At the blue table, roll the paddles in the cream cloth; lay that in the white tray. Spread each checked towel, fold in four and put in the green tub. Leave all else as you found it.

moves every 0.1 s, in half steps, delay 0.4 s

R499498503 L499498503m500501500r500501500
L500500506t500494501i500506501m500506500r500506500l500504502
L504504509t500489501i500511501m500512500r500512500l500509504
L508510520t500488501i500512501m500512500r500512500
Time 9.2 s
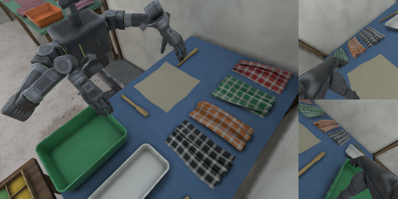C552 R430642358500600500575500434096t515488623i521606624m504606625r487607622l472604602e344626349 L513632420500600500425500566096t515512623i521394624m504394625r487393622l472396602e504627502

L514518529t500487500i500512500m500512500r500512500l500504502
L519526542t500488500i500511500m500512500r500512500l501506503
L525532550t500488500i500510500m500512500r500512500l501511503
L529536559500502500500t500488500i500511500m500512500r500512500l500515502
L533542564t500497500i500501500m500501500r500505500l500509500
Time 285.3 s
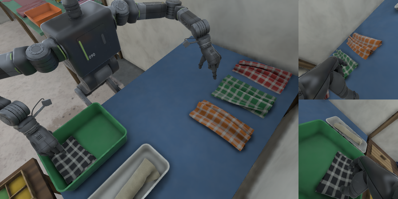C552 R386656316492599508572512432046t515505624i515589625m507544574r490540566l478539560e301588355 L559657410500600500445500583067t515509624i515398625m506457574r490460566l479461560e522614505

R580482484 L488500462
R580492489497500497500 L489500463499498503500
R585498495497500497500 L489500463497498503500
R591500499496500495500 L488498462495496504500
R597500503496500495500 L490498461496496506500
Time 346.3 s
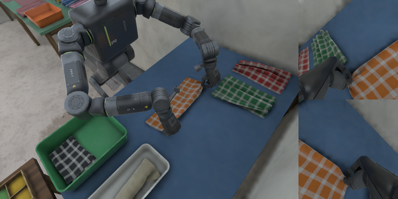C552 R503676342469591527568541440000t515536625i517550625m506545564r490543557l478541552e422619340 L557677403469591527432459560000t513463625i517450625m506456565r490458557l478459552e545631483

hold
hold
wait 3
L499496503
hold
hold
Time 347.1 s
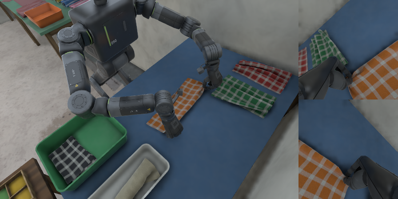C552 R504677341468591528568542440000t515536625i517550625m506545564r490543557l478541552e423619341 L558677402469591528432458560000t513463625i517450625m506456565r490458557l478459552e545631481

hold
Ri501493498 Li502509497m500499500r500499500
R500496500t501500500i500504501m500499502r500499502l501500501 Lt502501500i500498501m500500502r500500502l500500501
Rt500482501i498524503m500500506l501499504 L499496503t502519501i498477502m500500506r501503503l500500503
R499494503499500498500t500470500i498535501m500500506r500499505l500499503 Lt502531500i498464501m500500506r500501505l500501503e505494502
R499494503t500472499m500500506l501498504 L498494501499500498500t501528499i499471499m500500506r500501504l501502505
R498494501497500499500i500525496m500500502r500500502l501498503 L498494501i499477498m500501504
R500496500497500499500t500494499i500521496m500500502r500500502l500499503 L498496501497500497500i499480498r500500502
R498496501497500497500i500517497m500500502r500500502 L500496500i499483498m500500501r500500502l500500502
R498494501i500513498r500500502 L499494503497500497500i500486498r500500502
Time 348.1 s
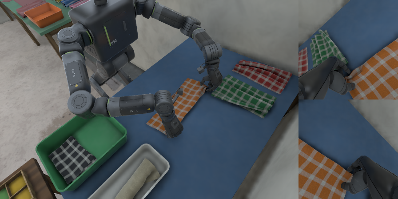C552 R504676341469591528568541440034t515510625i515574627m506544571r490541562l479540556e423619341 L558677402469591528432459560034t515490625i516425626m506456572r490460562l478460556e545630482

R496490502496500495500i500509499 L499490503496500495500i500489498
R498474505492496490500i499505500r500499501e484486492 L498474505492500490500
R497460508490492487500i499497501e476480488 L499458509490500487500i500502500
R498452510489490485500i500492502r500499501 L499448513488500488500i500507502
R496458510490492487500i500492502 L499454513489500489500i500508502
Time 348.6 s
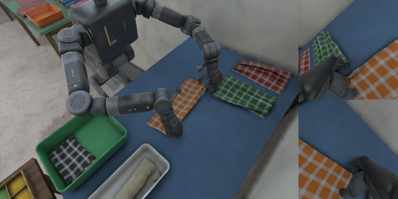C552 R504675341471592525569538439051t515504624i515597623m506544574r490541565l478539559e422618340 L558675402472592525431462561051t515496624i515404624m506456574r490460565l478461560e546630483

R497474508494494492500 L499470507492500492500
R499488503
hold
hold
hold
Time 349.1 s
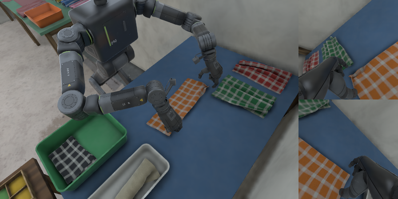C552 R504667342480597516576526441048t515504624i515590625m506544574r490540566l478539559e416615338 L559666404480597517428474564048t515496624i515410625m506456574r490460566l478461560e548627489

hold
R500496504498496501500 L499496503
R501496508497494499500 L500496504
R504494516498488496500 L500492506499502498500
R506492519498482494500 L502490510497502497500
R508488525498474494500 L503488512496504495500
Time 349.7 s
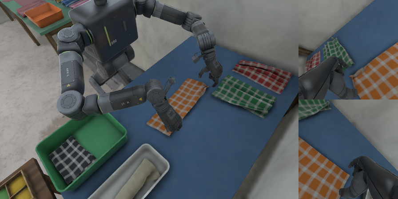C552 R504667342479597516577526442048t515504624i515590626m506544574r490540566l478539559e416615338 L559666404481597517428474564047t515496624i515410625m506456574r490460566l478461560e548627489

R508488529497470493500 L505488513495504493500
R512486534499466492500 L505486513493504494500
R511488537499464492500 L505486513493504494500
R513488538497462493500 L506486515493504494500
R512488538496462491500 L506488515495506493500
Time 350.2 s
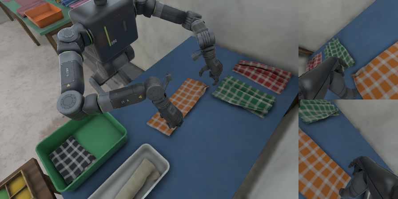C552 R506665347481598510587522455048t515504624i515590626m506544574r490540566l478539559e416615338 L560664406484598515429478566047t515496624i515410625m506456574r490460566l478461560e548627493

R513488538498462490500 L504488516495504493500
R512490538499460492500 L503488514495504493500
R510494535500462494500e509496501 L503488514494504496500
R511494532500466494500 L505490513496504495500
R510496530500468496500 L505492511496504495500
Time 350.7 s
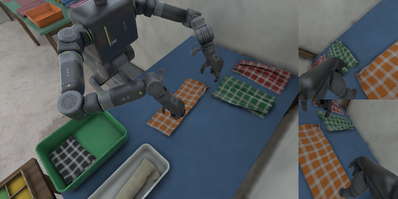C552 R510662355486599503598514484048t515504624i515590626m506544574r490540566l478539559e416615338 L562661409490599511430485570047t515496624i515410625m506456574r490460566l478461560e549626498

R510498530500468496500 L504492509496504495500
R510502530500466496500 L505494511497504497500
R511504532502464495500 L503494512497504497500
R510506535502464495500 L505494511497504497500
R509508533503462497500 L505494511494504496500
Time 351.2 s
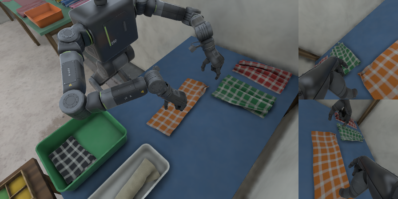C552 R514662364491600498598509516048t515504624i515590626m506544574r490540566l478539559e419615339 L564659411494600507432491573047t515496624i515410625m506456574r490460566l478461560e549626503

R510508535503462497500 L505496511496504495500
R511508532504462494500 L503496512497504497500
R511508532504464494500 L504494509497504497500
R510508528502466495500 L504494509497504497500
R509508527503468497500 L502494510497504497500
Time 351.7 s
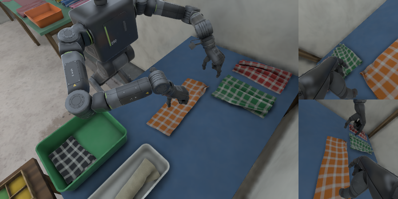C552 R517664371494600498590506544048t515504624i515590626m506544574r490540566l478539559e423618341 L565659414497600504434495575047t515496624i515410625m506456574r490460566l478461560e549626508

R508508525503472497500 L502496510497504499500
R505506522501476497500 L500496506497502499500
R503506518501480497500 L500496506497502499500
R503504512501486497500 L500496504
R500502506502490499500
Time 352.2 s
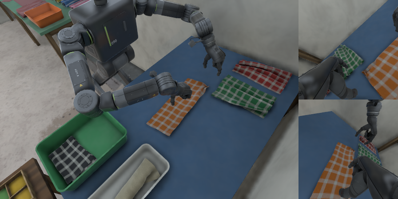C552 R520666378499600500574501567048t515504624i515590626m506544574r490540566l478539559e429621344 L567658416499600501437499578047t515496624i515410625m506456574r490460566l478461560e548625512

R499498503
hold
R498498501
hold
hold
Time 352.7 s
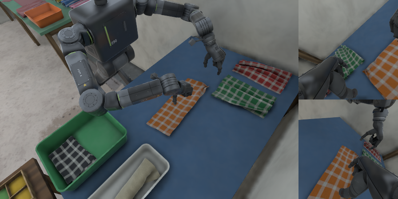C552 R521667381500600500566500575048t515504624i515590626m506544574r490540566l478539559e431623345 L567658417499600500438500578047t515496624i515410625m506456574r490460566l478461560e548625513

hold
hold
R497498499
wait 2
R497506499
R497516499500498500500e500500500
R497528499500496500500e502506504
R497534497
R497538499500496500500
R499534498 L497498499
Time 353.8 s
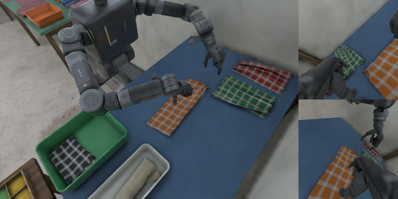C552 R521669380500600500566500575048t515504624i515590626m506544574r490540566l478539559e431623345 L567658417499600500438500578047t515496624i515410625m506456574r490460566l478461560e548625513

R498526501
R497520499
R497514499
R497510499
hold
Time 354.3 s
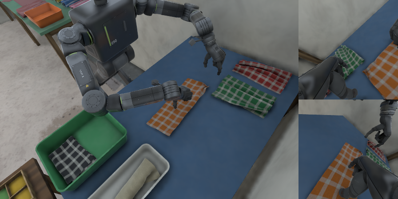C552 R521677380499600500564500577048t515504624i515590626m506544574r490540566l478539559e432626347 L567658417499600500438500578047t515496624i515410625m506456574r490460566l478461560e548625513

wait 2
Rt500505500i500496500
hold
Rt500505500
Rt500505500i500496500
Ri500495500
Rt500504500
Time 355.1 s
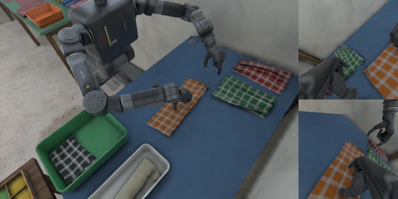C552 R521679380500600500564500577045t515506624i515588625m506544574r490540566l478539559e432627348 L567658417499600500438500578047t515496624i515410625m506456574r490460566l478461560e548625513

Rt500504500i500495500
Rt500504500i500495500
Rt500504500
Ri501495500
Rt501504500i501495500
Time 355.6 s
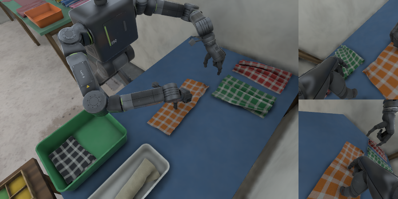C552 R521679380500600500564500577039t515510624i514584625m506544574r490540566l478539559e432627348 L567658417499600500438500578047t515496624i515410625m506456574r490460566l478461560e548625513

Ri501495500
Rt500504500i500495500
Rt500504500i500495500
Rt500504500i500495500
Rt500504500i500495500
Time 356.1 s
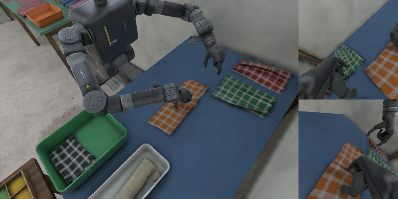C552 R521679380500600500564500577032t515514624i515578625m506544574r490540566l478539559e432627348 L567658417499600500438500578047t515496624i515410625m506456574r490460566l478461560e548625513

Rt500505500i500495500
Ri500494500
Rt500505500i500494500
Rt500505500i500494500
Rt500505500i500494500
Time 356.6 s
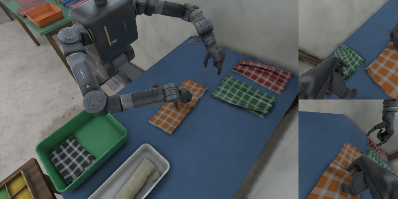C552 R521679380500600500564500577025t515518624i515572626m506544574r490540566l478539559e432627348 L567658417499600500438500578047t515496624i515410625m506456574r490460566l478461560e548625513

Rt500505500i501493500
Rt500506500i501493500
Rt500506500i501493500
Rt500506500i501493500
Rt500506499i501492499
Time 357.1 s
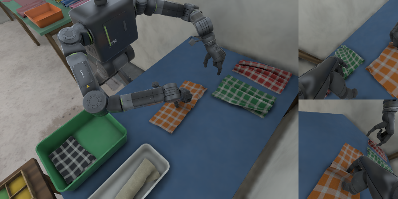C552 R521679380500600500564500577016t515523625i515564626m506544574r490540566l478539559e432627348 L567658417499600500438500578047t515496624i515410625m506456574r490460566l478461560e548625513

Rt500507500i501492499
Ri501493498
Rt500506499i501493498
Rt500505499i501495499
Rt501509497i501494498m500500499r500500499
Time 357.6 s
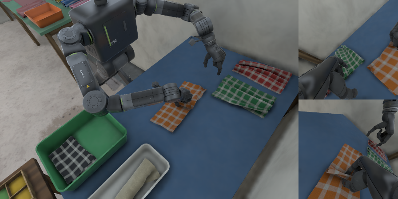C552 R521679380500600500564500577004t515530625i516555626m506544574r490540566l478539559e432627348 L567658417499600500438500578047t515496624i515410625m506456574r490460566l478461560e548625513

Rt501510497i501492497m500500497r500500497l501501498
hold
Rm500500497r500500497l501501497
Rm500500497r500500497
Rm500500497r500500497l500500498
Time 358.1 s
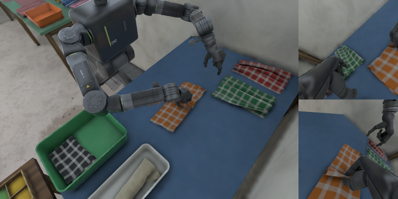C552 R521679380500600500564500577000t515535624i517551625m506544573r490540565l478539559e432627348 L567658417499600500438500578047t515496624i515410625m506456574r490460566l478461560e548625513

Rm500500497r500500497l500500498
Rm500500497l500500498
Rm500500497r500501498l500501498
hold
Rl500501499
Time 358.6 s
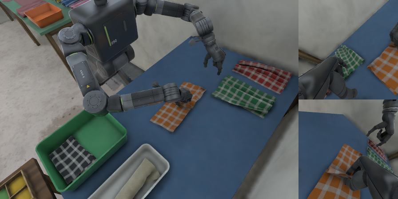C552 R521679380500600500564500577000t515535624i517552625m506544568r490540560l479540555e432627348 L567658417499600500438500578047t515496624i515410625m506456574r490460566l478461560e548625513

Rr500501499
hold
Rr499501499
hold
hold
Rr500501500
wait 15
R497496499
R498490501
R498478501
R499466503
R499456503
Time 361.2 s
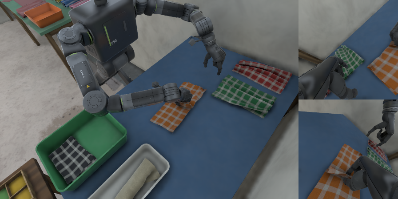C552 R521679380500600500564500577000t515535624i517552625m506544565r490542557l478541552e432627348 L567658417499600500438500578047t515496624i515410625m506456574r490460566l478461560e548625513

R502450504
R502448504
R502450506
R503448507
R505444511e514470497
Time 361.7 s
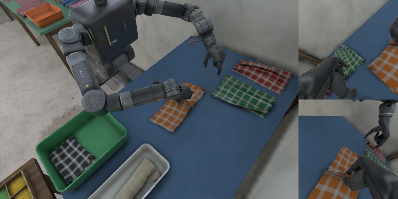C552 R521671380500600500564500577000t515535624i517551625m506544565r490542557l478541552e432624346 L567658417499600500438500578047t515496624i515410625m506456574r490460566l478461560e548625513

R509436516e516464498
R510434520
R514430523500502500500
R514426524
R514428524500504500500
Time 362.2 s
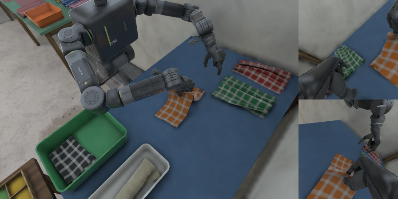C552 R523659383500600500564500577000t515535624i517551625m506544565r490542557l478541552e435618345 L567658417499600500438500578047t515496624i515410625m506456574r490460566l478461560e548625513

R512432523
R511440521
R509448518499502498500
R508462514
R504472509
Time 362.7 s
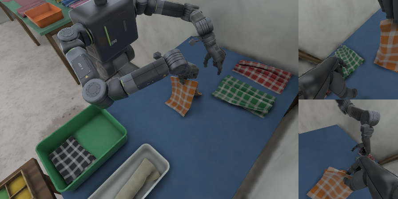C552 R527642388499600500565500576000t515535624i517551625m506544565r490542557l478541552e441609347 L567658417499600500438500578047t515496624i515410625m506456574r490460566l478461560e548625513

R500486504
hold
hold
hold
hold
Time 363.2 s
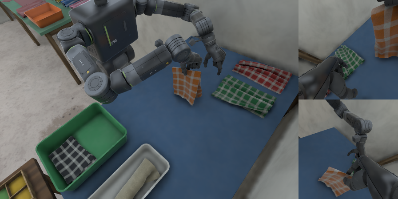C552 R529634391500600500566500575000t515535624i517551625m506544565r490542557l478541552e444605348 L567658417499600500438500578047t515496624i515410625m506456574r490460566l478461560e548625513

hold
hold
hold
hold
hold
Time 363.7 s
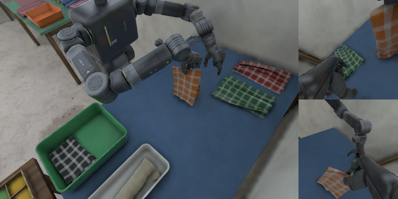C552 R529634391500600500566500575000t515535624i517551625m506544565r490542557l478541552e444605348 L567658417499600500438500578047t515496624i515410625m506456574r490460566l478461560e548625513

hold
hold
hold
hold
hold
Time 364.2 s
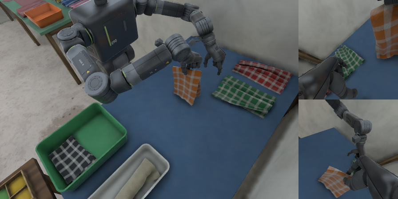C552 R529634391500600500566500575000t515535624i517551625m506544565r490542557l478541552e444605348 L567658417499600500438500578047t515496624i515410625m506456574r490460566l478461560e548625513

hold
hold
hold
hold
hold
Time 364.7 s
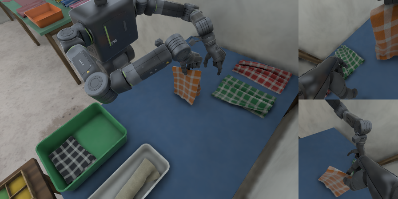C552 R529634391500600500566500575000t515535624i517551625m506544565r490542557l478541552e444605348 L567658417499600500438500578047t515496624i515410625m506456574r490460566l478461560e548625513

hold
hold
hold
hold
hold
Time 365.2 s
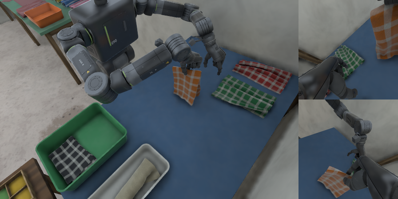C552 R529634391500600500566500575000t515535624i517551625m506544565r490542557l478541552e444605348 L567658417499600500438500578047t515496624i515410625m506456574r490460566l478461560e548625513

hold
hold
hold
hold
hold
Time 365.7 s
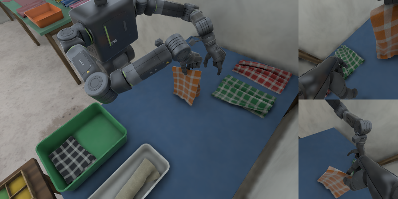C552 R529634391500600500566500575000t515535624i517551625m506544565r490542557l478541552e444605348 L567658417499600500438500578047t515496624i515410625m506456574r490460566l478461560e548625513

hold
hold
hold
hold
hold
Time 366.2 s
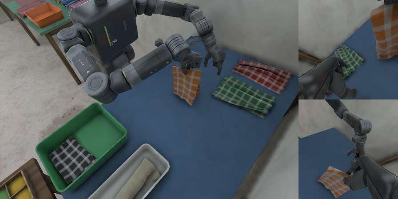C552 R529634391500600500566500575000t515535624i517551625m506544565r490542557l478541552e444605348 L567658417499600500438500578047t515496624i515410625m506456574r490460566l478461560e548625513

hold
hold
hold
hold
hold
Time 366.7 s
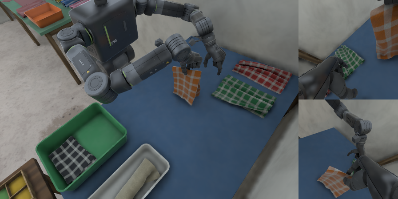C552 R529634391500600500566500575000t515535624i517551625m506544565r490542557l478541552e444605348 L567658417499600500438500578047t515496624i515410625m506456574r490460566l478461560e548625513

hold
hold
hold
hold
hold
hold
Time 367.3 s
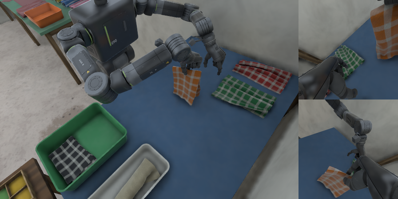C552 R529634391500600500566500575000t515535624i517551625m506544565r490542557l478541552e444605348 L567658417499600500438500578047t515496624i515410625m506456574r490460566l478461560e548625513

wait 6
R495504498
R492510497
R489520494502500499500e486508493
R485526491
R481530486502500499500
R481530484502500499500
R476524479503500497500
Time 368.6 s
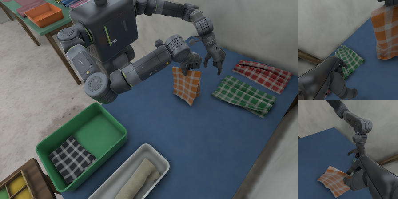C552 R528635391500600500566500575000t515535624i517551625m506544565r490542557l478541552e443606348 L567658417499600500438500578047t515496624i515410625m506456574r490460566l478461560e548625513

R474518474505500496500
R469514467507500495500
R465514463507500495500
R460514456508500492500
R458516455508500492500
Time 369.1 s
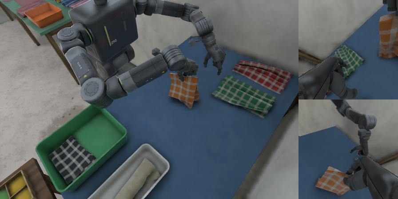C552 R524642387502600502566498575000t515535624i517551625m506544565r490542557l478541552e436611344 L567658417499600500438500578047t515496624i515410625m506456574r490460566l478461560e548625513

R458524455508500494500
R460530456508500494500
R459540454508500492500e440526490
R457546453510500492500e439526493
R457550453510500492500
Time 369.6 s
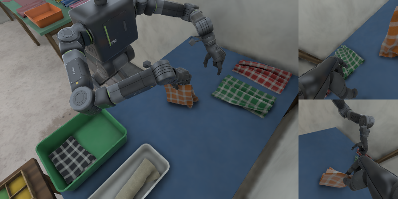C552 R516646378507599508566490575000t515535624i517551625m506544565r490542557l478541552e423617340 L567658417499600500438500578047t515496624i515410625m506456574r490460566l478461560e548625513

R457550453510500492500
R459546454510500492500
R458546455511500491500
R458546457511500491500
R461544458511500491500
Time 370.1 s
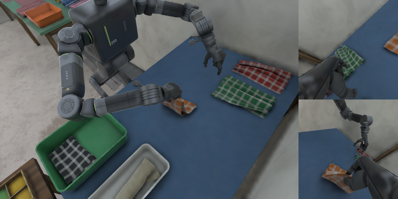C552 R506657367513598515565480573000t515536624i517551625m506544565r490542557l478541552e409624339 L567658416499600500438500578047t515496624i515410625m506456574r490460566l478461560e548625513

R464538461510500492500
R468534464510500492500
R469528467508500492500
R473522470507500495500
R474518474505500496500
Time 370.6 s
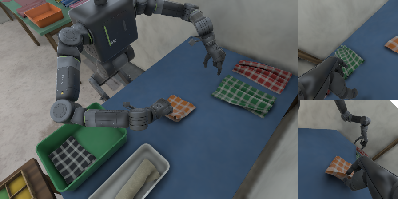C552 R497668356521595524563468571000t515536624i517551625m506544565r490542557l478541552e399630341 L567658416499600500438500578047t515496624i515410625m506456574r490460566l478461560e548625513

R477516477503500497500e489500500
R482512483
R488506488502500499500
R493502494502500499500
hold
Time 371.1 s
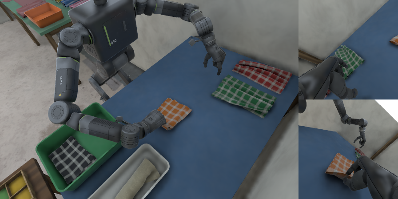C552 R490675349526592530561461569000t515536624i517551625m506544565r490542557l478541552e394633343 L567658416499600500438500578047t515496624i515410625m506456574r490460566l478461560e548625513

hold
hold
hold
hold
R499498503
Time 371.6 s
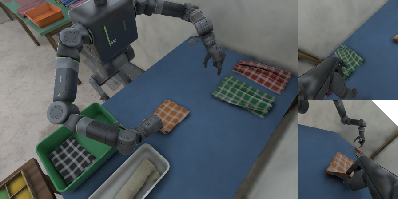C552 R489676347527591531561459568000t515536624i517551625m506544565r490542557l478541552e394633343 L567658416499600500438500578047t515496624i515410625m506456574r490460566l478461560e548625513

hold
hold
R499498503
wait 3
Rt500505499i501495499
R500496500t500496500i499507501m500500504r500500502l500500502
Rt500486500i499520500m500500506r500498506l501498505
R501496502498500501500t500482500i499522500m500500506r500499504l500499503
R499496503i499518499m500501504l500500502
R499494503496500502500m500500502r500500502l500500502
R498492501497500503500t500498500m500499503
R498492501495500504500r500500502
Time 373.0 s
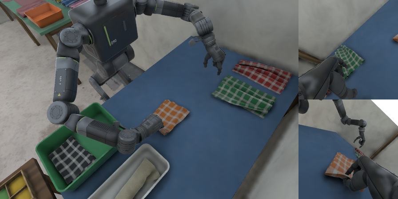C552 R489676347527591531561459568012t515527624i516564626m506544570r490541562l479540556e394633343 L567658416499600500438500578047t515496624i515410625m506456574r490460566l478461560e548625513

R501490502495500504500r500500502l501500501
R501486502493500505500
R501478502490500508500r500499501
R499474503487500510500r500499501l500499501
R499466503486500512500
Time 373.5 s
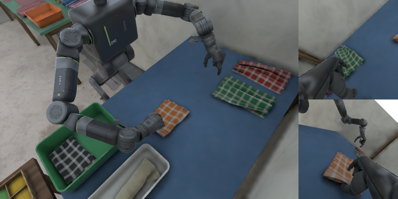C552 R489675347524593528562463570028t515517624i515577625m506543574r490541564l478540558e394631342 L567658416499600500438500578047t515496624i515410625m506456574r490460566l478461560e548625513

R499464503484500513500
R500466500486500512500
R499476503490500508500
R498486501495500504500
hold
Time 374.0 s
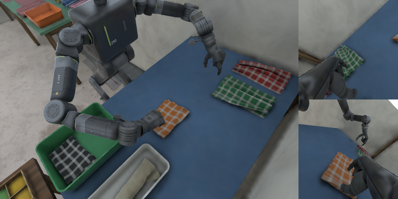C552 R489670347517597519564474572028t515517624i515577625m506543575r490540566l478539560e394626340 L567658416499600500438500578047t515496624i515410625m506456574r490460566l478461560e548625513

R498496501
hold
hold
R495508493t500505500i500496500
R489520485
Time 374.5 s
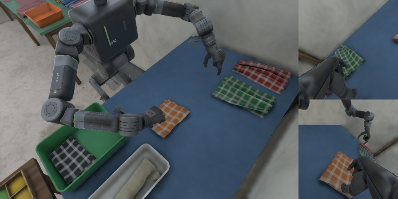C552 R488666347512598513565482574028t515517624i515577625m506543575r490540566l478539560e395624339 L567658416499600500438500578047t515496624i515410625m506456574r490460566l478461560e548625513

R485532478t500505500i500496500
R485534480t500501500
R490534487t500505499i500494499m500500498r500500498l501501498
R496528495t500499500i500500501m500500499r500501500l500501500
R498526501t500504500i500496500m500500499r500500499l500500499
R498522501t500499500i500501500m500500501r500500501l500500501e502500499
